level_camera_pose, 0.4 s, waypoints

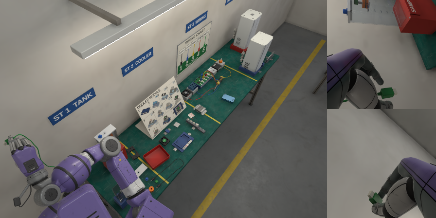R -523 661 397, -67 0 74, 15 -98 14, 4, tips 16 33 125, 16 60 126, 7 45 63, -10 43 57. L -501 1133 446, -71 68 18, -25 -1 -97, 21, tips 15 -22 124, 15 -71 125, 6 -44 74, -10 -40 67. Base. Camera 1454, 0 78 63, 100 1 0
R369665349433500574515402514004t500500500i500500500m500500500r500500500 L375783362429568518475499403021t500500500i500500500m500500500r500500500 B500500500

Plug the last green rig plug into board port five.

R369665349433500574515402514000t501508498i501492498 L373785362429568518475499403021t500501500
